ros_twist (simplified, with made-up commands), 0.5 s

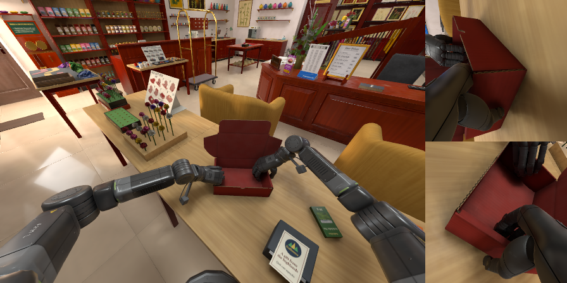R 511 -231 828, 0 -9 -100, 1 100 -9, 31, tips 15 24 125, 20 70 126, 4 70 126, -13 71 121, -28 73 109. L 508 5 827, 63 -6 -78, 15 99 4, 4, tips 12 -38 124, 18 -57 124, 4 -56 123, -12 -54 119, -27 -55 109. Base. Head 2 38. Camera 97 2 1399, 77 2 -64, 3 -100 0

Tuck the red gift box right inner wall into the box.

right_twist: {linear: {x: -0.001, y: -0.001, z: 0.011}, angular: {x: 0.35, y: 0.00, z: 0.00}}
right_gripper: {position: 0.018}
right_thumb: {thumb_x: 0.000, thumb_y: 0.009, thumb_z: 0.000}
right_index: {index_x: 0.000, index_y: -0.014, index_z: 0.000}
right_middle: {middle_x: 0.000, middle_y: -0.014, middle_z: 0.000}
right_ring: {ring_x: 0.000, ring_y: -0.014, ring_z: 0.000}
right_little: {little_x: 0.000, little_y: -0.019, little_z: 0.000}
left_twist: {linear: {x: 0.000, y: 0.000, z: 0.000}, angular: {x: 0.00, y: 0.00, z: 0.00}}
left_gripper: {position: 0.000}
left_thumb: {thumb_x: 0.000, thumb_y: 0.000, thumb_z: 0.000}
left_index: {index_x: 0.000, index_y: 0.000, index_z: 0.000}
left_middle: {middle_x: 0.000, middle_y: 0.000, middle_z: 0.000}
left_ring: {ring_x: 0.000, ring_y: 0.000, ring_z: 0.000}
left_little: {little_x: 0.000, little_y: 0.000, little_z: 0.000}
cmd_vel: {linear: {x: 0.000, y: 0.000}, angular: {z: 0.000}}
head: {pan: 0.00, tilt: 0.00}
